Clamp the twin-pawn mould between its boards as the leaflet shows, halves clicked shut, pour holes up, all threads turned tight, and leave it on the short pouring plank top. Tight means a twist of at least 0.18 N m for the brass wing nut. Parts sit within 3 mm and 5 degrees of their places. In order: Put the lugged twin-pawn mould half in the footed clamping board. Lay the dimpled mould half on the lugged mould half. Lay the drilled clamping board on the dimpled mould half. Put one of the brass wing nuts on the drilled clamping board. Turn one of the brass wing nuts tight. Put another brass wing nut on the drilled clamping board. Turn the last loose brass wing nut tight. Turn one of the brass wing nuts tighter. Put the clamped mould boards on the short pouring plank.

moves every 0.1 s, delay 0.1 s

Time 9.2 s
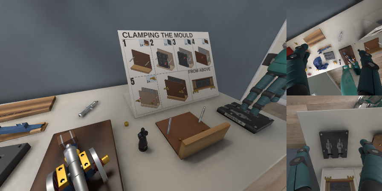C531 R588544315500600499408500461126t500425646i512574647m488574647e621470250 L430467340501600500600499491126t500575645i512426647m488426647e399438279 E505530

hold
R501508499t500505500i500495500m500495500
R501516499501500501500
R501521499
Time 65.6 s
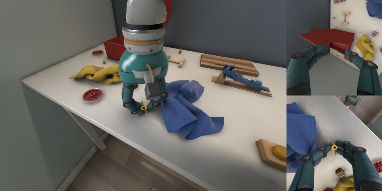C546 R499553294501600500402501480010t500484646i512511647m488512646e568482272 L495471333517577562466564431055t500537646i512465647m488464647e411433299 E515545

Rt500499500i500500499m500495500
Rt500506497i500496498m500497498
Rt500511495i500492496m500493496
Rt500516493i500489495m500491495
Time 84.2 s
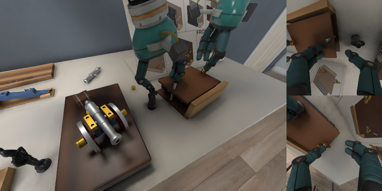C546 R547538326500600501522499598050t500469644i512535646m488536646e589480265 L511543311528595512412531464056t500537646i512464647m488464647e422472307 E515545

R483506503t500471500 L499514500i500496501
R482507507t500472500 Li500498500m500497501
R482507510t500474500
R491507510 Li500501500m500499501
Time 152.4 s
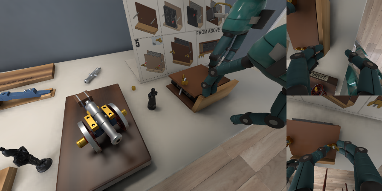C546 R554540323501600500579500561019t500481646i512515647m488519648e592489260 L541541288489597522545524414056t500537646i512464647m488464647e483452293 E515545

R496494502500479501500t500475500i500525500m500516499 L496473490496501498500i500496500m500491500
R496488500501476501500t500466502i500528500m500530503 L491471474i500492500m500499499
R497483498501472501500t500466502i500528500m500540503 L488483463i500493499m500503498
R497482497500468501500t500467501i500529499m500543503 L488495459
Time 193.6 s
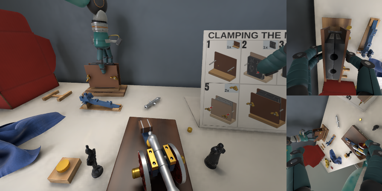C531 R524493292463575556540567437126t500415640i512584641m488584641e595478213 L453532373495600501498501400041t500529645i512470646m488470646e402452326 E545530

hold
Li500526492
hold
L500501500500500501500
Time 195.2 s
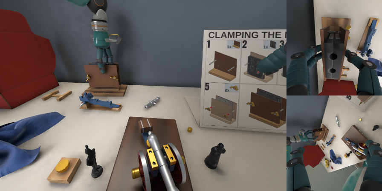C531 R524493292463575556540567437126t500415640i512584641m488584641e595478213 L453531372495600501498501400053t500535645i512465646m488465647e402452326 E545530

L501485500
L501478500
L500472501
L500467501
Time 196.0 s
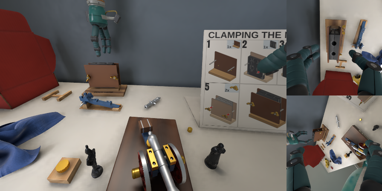C531 R524493292463575556540567437126t500415640i512584641m488584641e595478213 L454511372495600501498501400077t500548645i512453646m488453647e400448324 E545530

L500485500
L500492500
hold
hold
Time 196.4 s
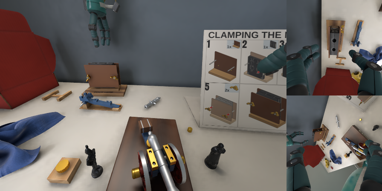C531 R524493292463575556540567437126t500415640i512584641m488584641e595478213 L454504372495600501498500400077t500548645i512453646m488453647e400447323 E545530

L500500500
hold
hold
hold
L500499501
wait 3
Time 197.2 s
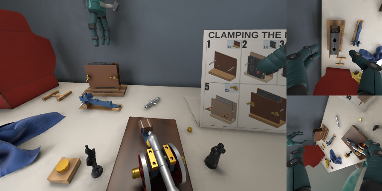C531 R524493292463575556540567437126t500415640i512584641m488584641e595478213 L454504372495600501498500400077t500548645i512453646m488453647e400447324 E545530

hold
hold
hold
hold
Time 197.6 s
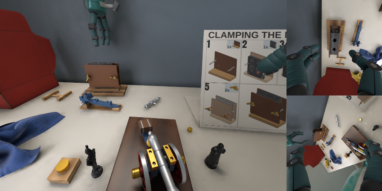C531 R524493292463575556540567437126t500415640i512584641m488584641e595478213 L454504372495600501498500400077t500548645i512453646m488453647e401447324 E545530

hold
hold
hold
hold
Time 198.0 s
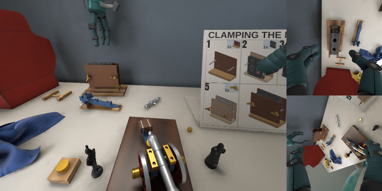C531 R524493292463575556540567437126t500415640i512584641m488584641e595478213 L454504372495600501498500400077t500548645i512453646m488453647e401447324 E545530

done
